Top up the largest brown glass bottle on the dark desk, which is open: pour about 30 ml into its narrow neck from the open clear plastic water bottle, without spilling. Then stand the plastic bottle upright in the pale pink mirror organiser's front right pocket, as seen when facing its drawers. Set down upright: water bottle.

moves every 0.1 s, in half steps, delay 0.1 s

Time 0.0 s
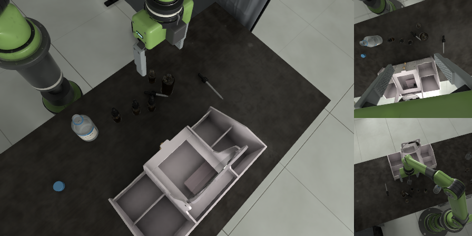C569 R504615328500600500572500569104

hold
R497504497499498498500
R493512495495496497500
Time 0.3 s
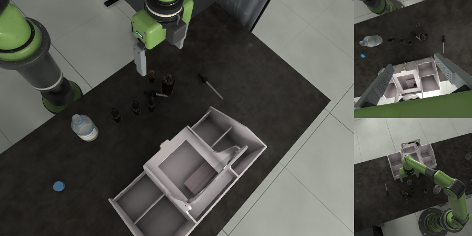C569 R504615328500600500572500569104

R486526489489490493500
R478538482487484490500
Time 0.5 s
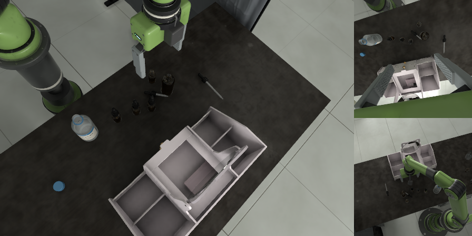C569 R503617327502600497571501571104

R473550476481480487500
R469556471479476484500
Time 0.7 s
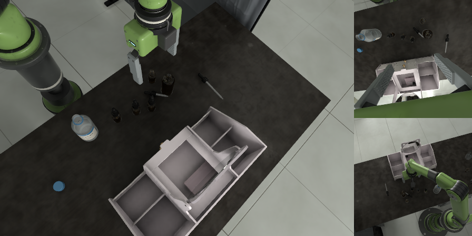C569 R500621325506600492566502575104

R467558472479474484500
R465556469479474484500
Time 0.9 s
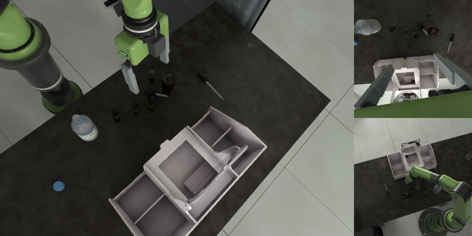C569 R497627322513598486559504581104

R465554469481474482500
R464550468482472481500
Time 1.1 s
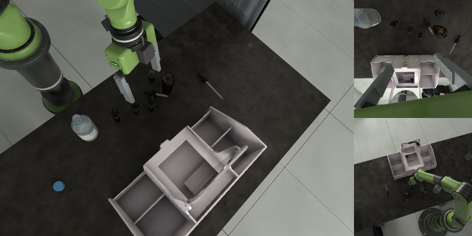C569 R493633319520596480552507585104

R462546469486470483500
R462540469491468482500
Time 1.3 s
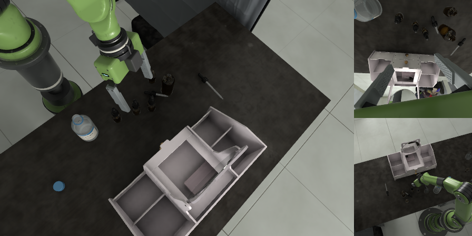C569 R489639316529593477543509590104

R466528468493472485500
R474516477497478490500
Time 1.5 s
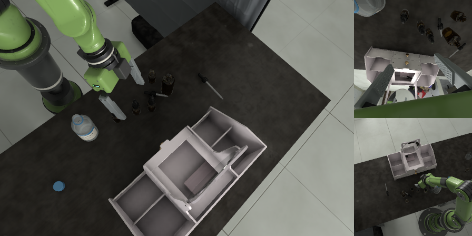C569 R485643313537590479533509594104

R482510484499484493500
R481508487502486496500
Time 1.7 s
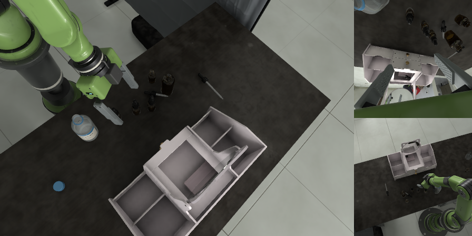C569 R483644311542589480527509596104

R481508487502486496500
R475508482502482493500
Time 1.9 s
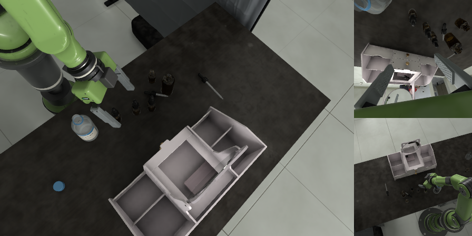C569 R481645309544588483522508597104

R457510473504472489500
R438510471506466488500
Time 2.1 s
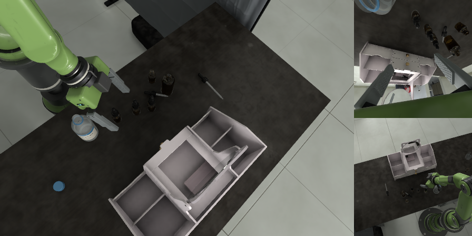C569 R478646307548587487515506599104

R419510473506464488500
R404508480506466488500
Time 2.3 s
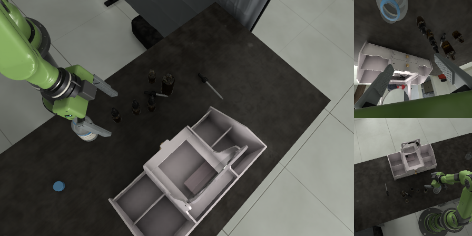C569 R471647304553585496502503600104

R396506486506470488500
R396506492505474491500
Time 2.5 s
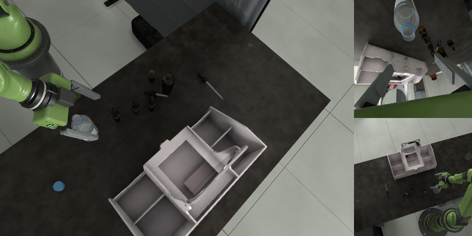C569 R461648302557582504490501600104

R403508494503480495500
R419508496500486497500
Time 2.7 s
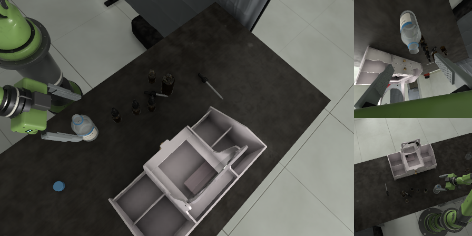C569 R450648301559580511482500598104

R443506497500492497500
R465504498500496500500
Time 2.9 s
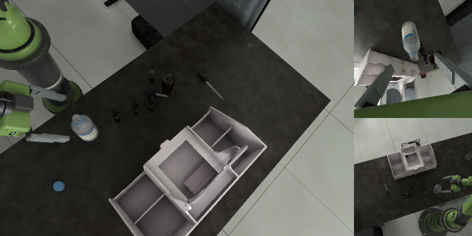C569 R442649301560579514478500597104

hold
hold
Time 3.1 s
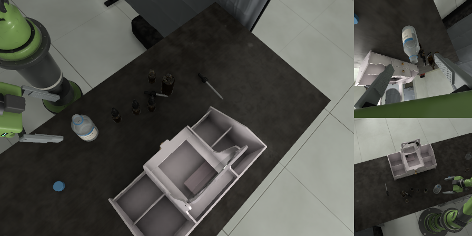C569 R439649301560579515476500597104

hold
hold
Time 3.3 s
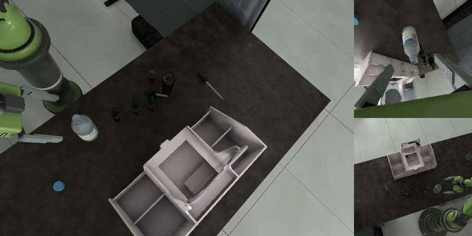C569 R439649301560579515476500597104

R504508499
R510518502
R518534506
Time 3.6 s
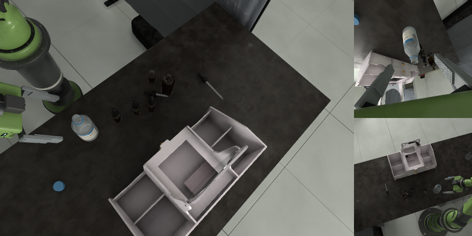C569 R440650301560579514476500597104

R525546505
R529556507
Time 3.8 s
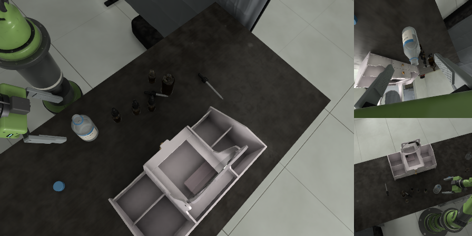C569 R441653301560579514476500597104

R532560508
R532558508
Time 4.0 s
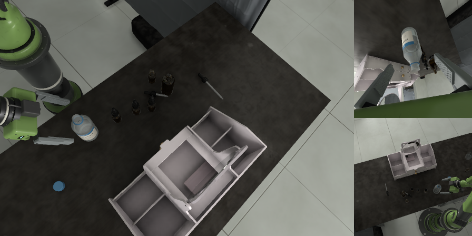C569 R444658302560579515476500597104

R528550506
R522540505
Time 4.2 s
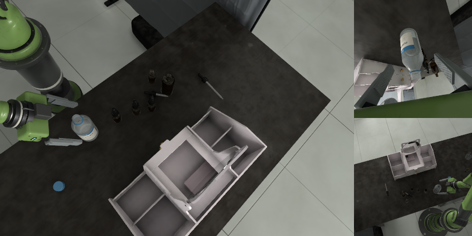C569 R448665303560579515476500597104

R517530505500500500476
R510520502
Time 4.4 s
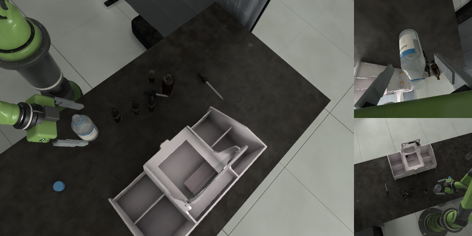C569 R450669304560579515476500597104

R506512501
R503504500
